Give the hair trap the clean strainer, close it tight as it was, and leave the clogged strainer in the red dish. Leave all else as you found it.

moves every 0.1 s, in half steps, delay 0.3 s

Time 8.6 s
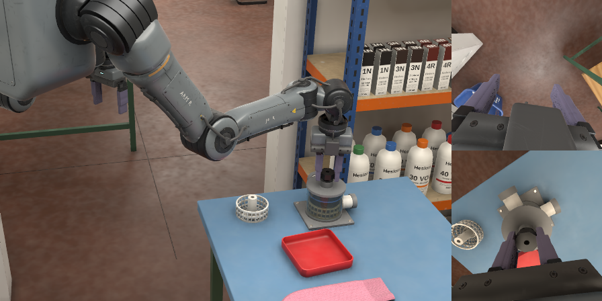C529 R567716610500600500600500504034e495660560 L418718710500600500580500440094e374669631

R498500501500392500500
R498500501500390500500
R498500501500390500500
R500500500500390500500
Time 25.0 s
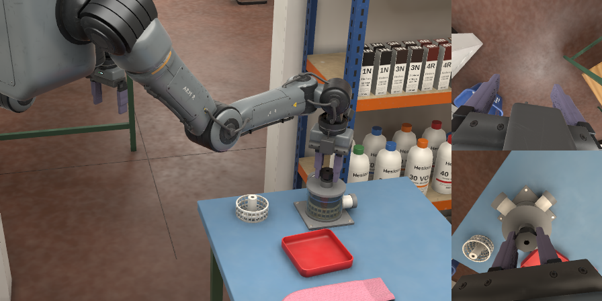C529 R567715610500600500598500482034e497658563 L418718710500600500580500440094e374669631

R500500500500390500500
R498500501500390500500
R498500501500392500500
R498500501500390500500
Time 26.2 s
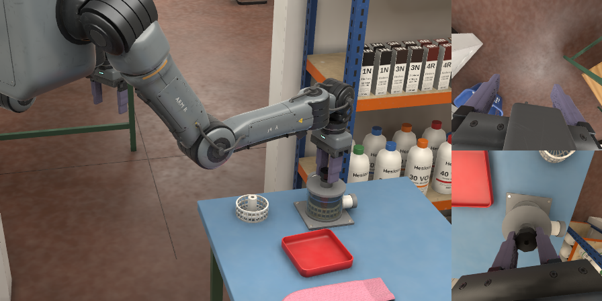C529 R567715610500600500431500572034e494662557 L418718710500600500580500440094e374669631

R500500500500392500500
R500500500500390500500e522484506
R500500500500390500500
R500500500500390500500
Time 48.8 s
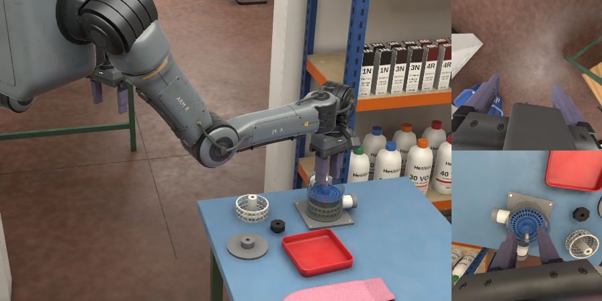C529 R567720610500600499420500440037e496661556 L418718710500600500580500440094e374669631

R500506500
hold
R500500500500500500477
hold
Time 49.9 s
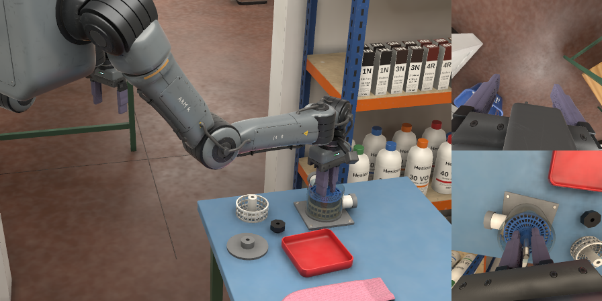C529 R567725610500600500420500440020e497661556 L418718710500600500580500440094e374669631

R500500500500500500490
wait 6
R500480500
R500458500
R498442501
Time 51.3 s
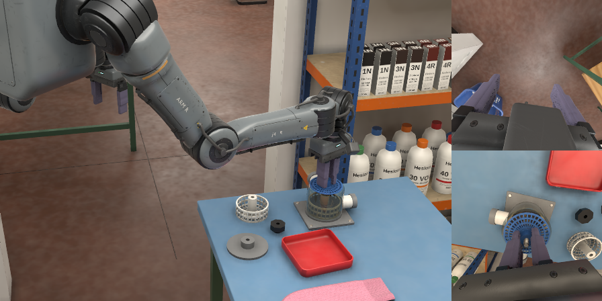C529 R567718610501600500420500440019e495661557 L418718710500600500580500440094e374669631

hold
hold
hold
R514500482
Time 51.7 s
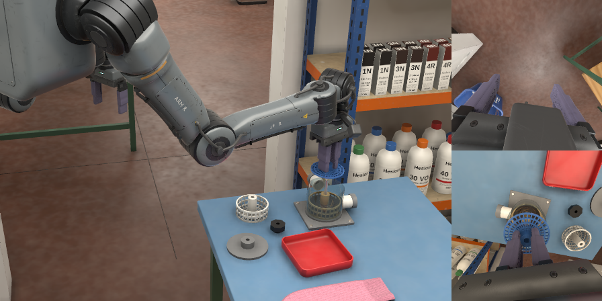C529 R567708610500600500420500440019e495661559 L418718710500600500580500440094e374669631

R528500458
R544500436
R551504426
R555514420
R552532423
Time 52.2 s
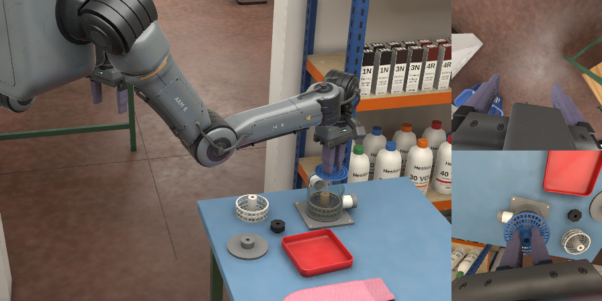C529 R570708606500600500420500440019e496661558 L418718710500600500580500440094e374669631

R543554434
R532574450
R521590469
R512594483
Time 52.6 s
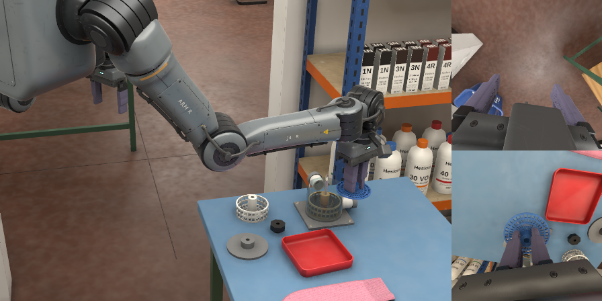C529 R581712589500600500420500440019e501660551 L418718710500600500580500440094e374669631

R505582494
R500564500
R498544501
R500526500
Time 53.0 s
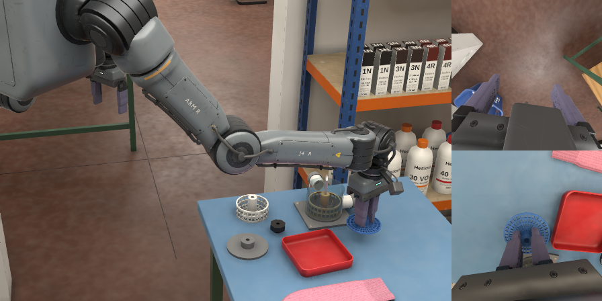C529 R587730581500600500420499440019e508657545 L418718710500600500580500440094e374669631

R501512502
hold
hold
hold
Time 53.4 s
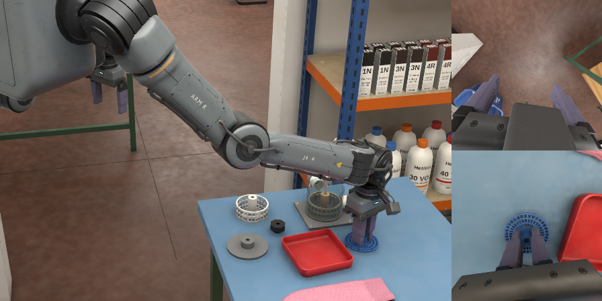C529 R587741581500600500420500440019e511654545 L418718710500600500580500440094e374669631

R497502500500500500518
hold
hold
hold
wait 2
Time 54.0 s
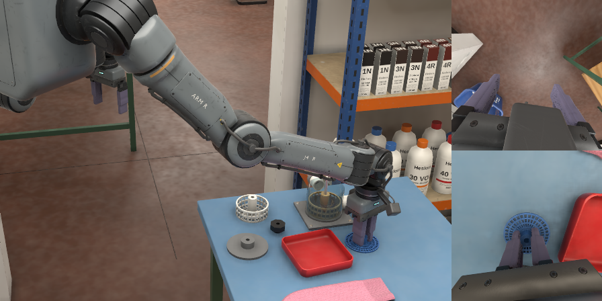C529 R587741581500600500420500439026e511654545 L418718710500600500580500440094e374669631

hold
hold
R500472500
R501442502
R499418506e471520505
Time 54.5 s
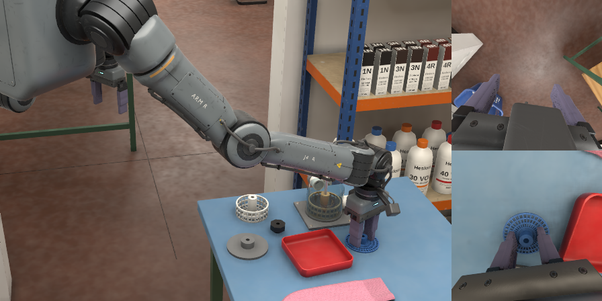C529 R587741581500600500420500440037e511654545 L418718710500600500580500440094e374669631

R494402509
R484396522
R474404535
R459428559
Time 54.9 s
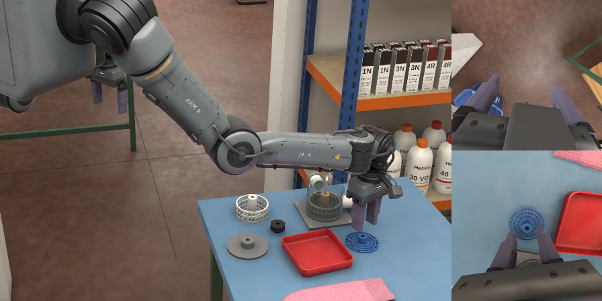C529 R586727582501600500420500440037e507657545 L418718710500600500580500440094e374669631

R448454577
R442480589
R442502589
R452528572
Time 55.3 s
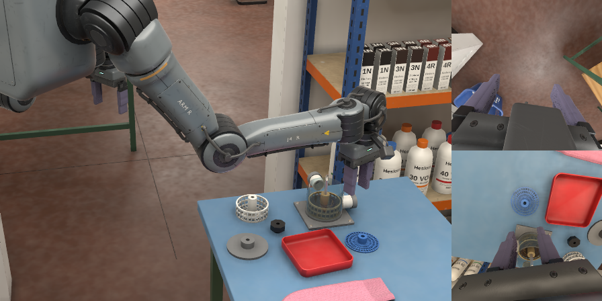C529 R580709592501600500420500440037e501660551 L419718710500600500580500440094e374669631

R466548548
R484562522
R495568506
R500564500
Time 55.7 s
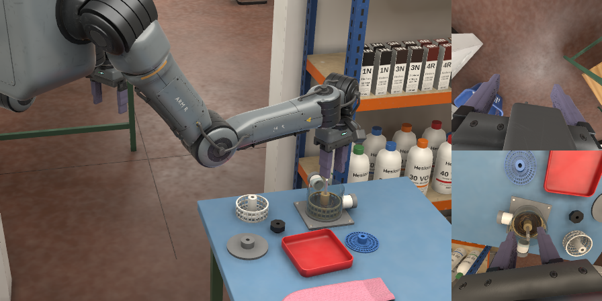C529 R568712609500600499420500440037e496661557 L418718710500600500580500440094e374669631

R500554500
R500538500
R502524499
R502512499
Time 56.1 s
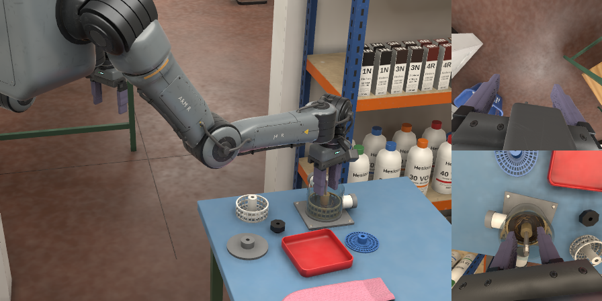C529 R567726610500600499420500440037e497661556 L418718710500600500580500440094e374669631

R500504500
hold
R500500500500500500476
R500500500
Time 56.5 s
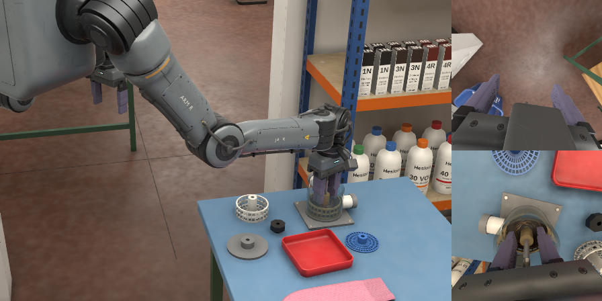C529 R567730610500600500420500440037e498660555 L418718710500600500580500440094e374669631

hold
hold
hold
hold
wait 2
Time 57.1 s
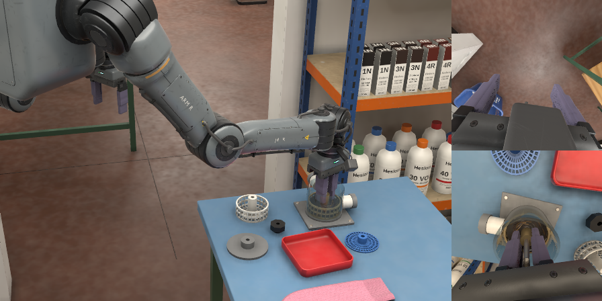C529 R567730610500600500420500440020e498660555 L418718710500600500580500440094e374669631

R500500500500500500490
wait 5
R500478500
R500452500
R501430502
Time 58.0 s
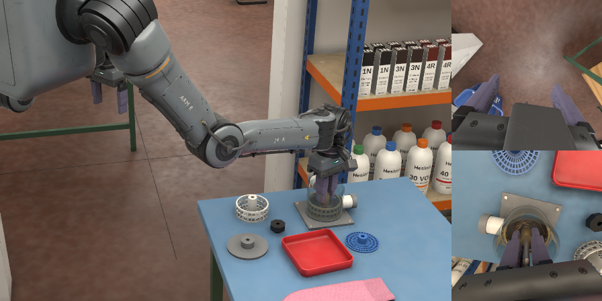C529 R567730610500600500420500440019e498660555 L418718710500600500580500440094e374669631

R501418502
R500414500
R500418500
R500432500
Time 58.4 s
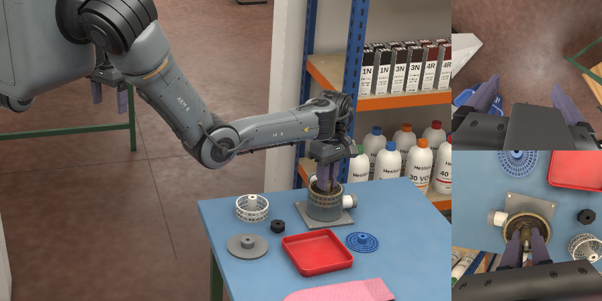C529 R567719610501600500420500440019e496661556 L418718710500600500580500440094e374669631

R500450500
R500474500
hold
hold
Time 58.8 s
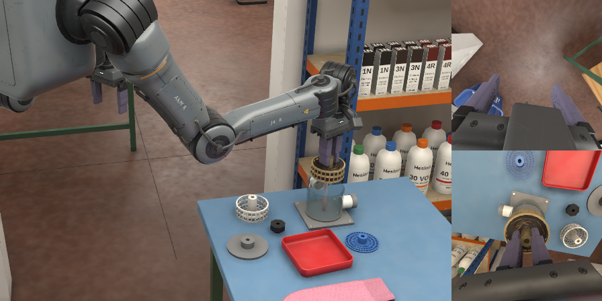C529 R567703610501600500420500440019e494660560 L418718710500600500580500440094e374669631

hold
R495500474
R489500446
R481502419
R479502403
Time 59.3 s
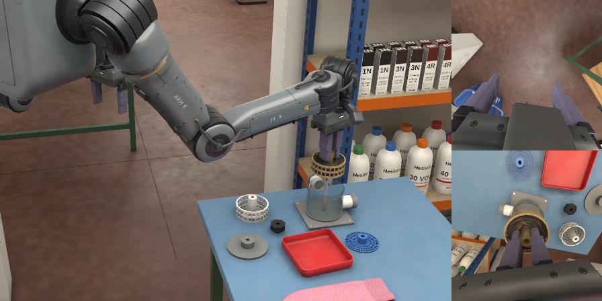C529 R567701610500600500420500440019e494660561 L418718710500600500580500440094e374669631

R478504396
R479510393
R479530400
R482552411
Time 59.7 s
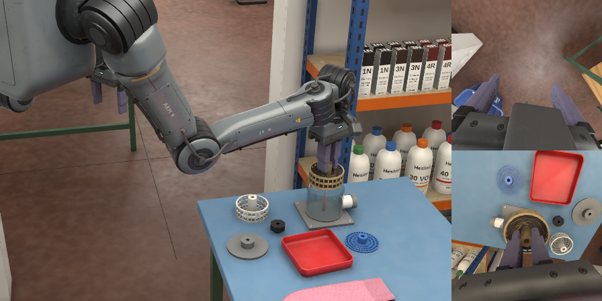C529 R563701591501600500420501440019e483667555 L418718710500600500580500440094e374669631

R486574433
R492586456
R496578478500500500500
R500558493
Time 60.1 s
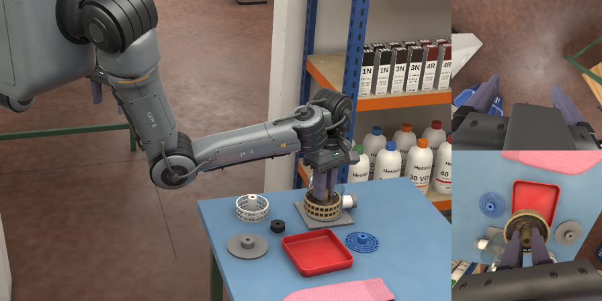C529 R559707573500600500420500440019e476670549 L418718710500600500580500440094e374669631

R500530500
R500508500
hold
hold
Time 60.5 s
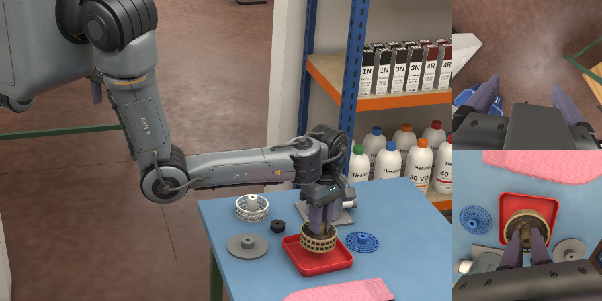C529 R558724566500600500420500439019e474672540 L418718710500600500580500440094e374669631

R500520500
R500540500
R500540500
R500528500
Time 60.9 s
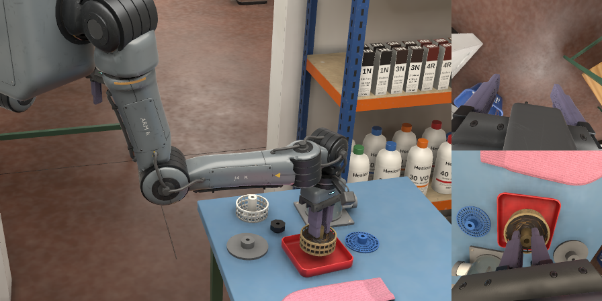C529 R558725566500600500420500439019e474673540 L418718710500600500580500440094e374669631

R501514502
hold
hold
hold
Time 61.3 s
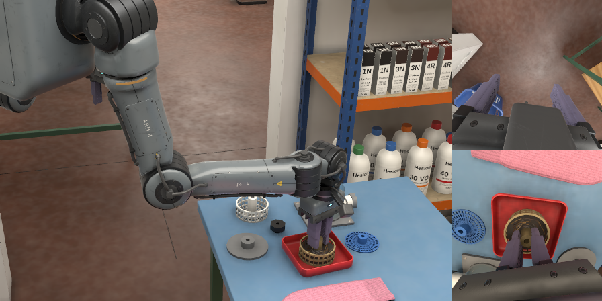C529 R558732566500600500420500439020e475673537 L418718710500600500580500440094e374669631

R497502500500500500518
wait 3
R500502500
hold
hold
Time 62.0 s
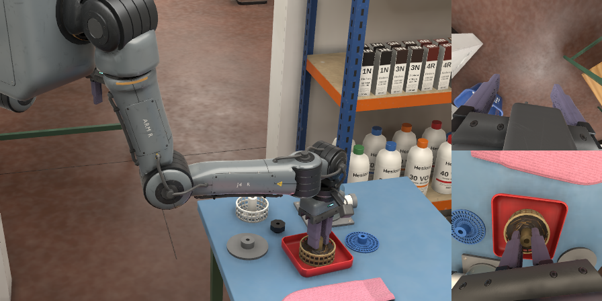C529 R558733566500600500420500440034e475673536 L418718710500600500580500440094e374669631

hold
R498476501
R496452505
R484446522
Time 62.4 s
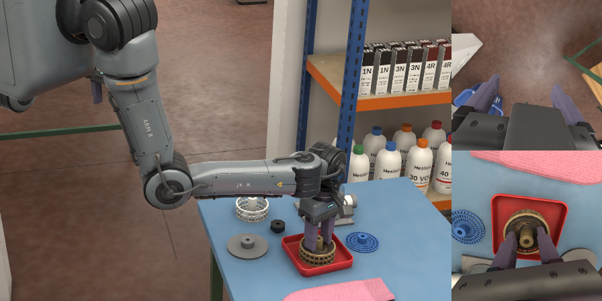C529 R558733566500600500420500439037e475673536 L418718710500600500580500440094e374669631

R468454540
R451474560
R439490575
R432498579
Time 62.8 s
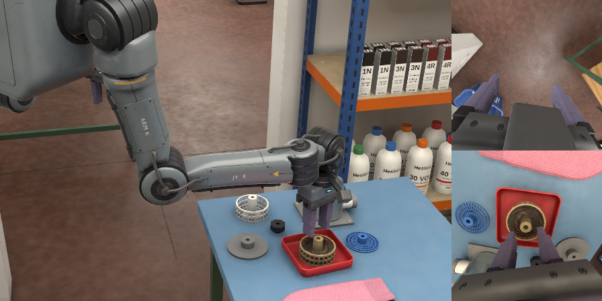C529 R556723570500600500420500439037e473673540 L419718710500600500580500440094e374669631

R434500581
R435500580
R435500580
R435502580
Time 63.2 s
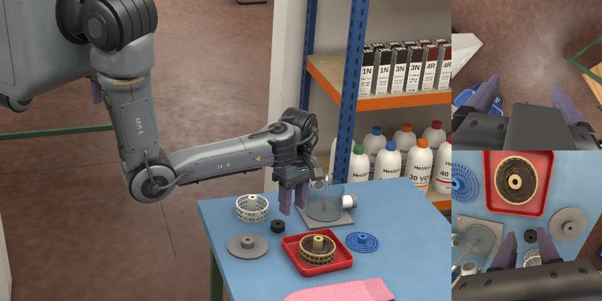C529 R540721588500600499420500439037e465673543 L418718710500600500580500440094e374669631

R439506575
R454512558
R468516537
R485512517
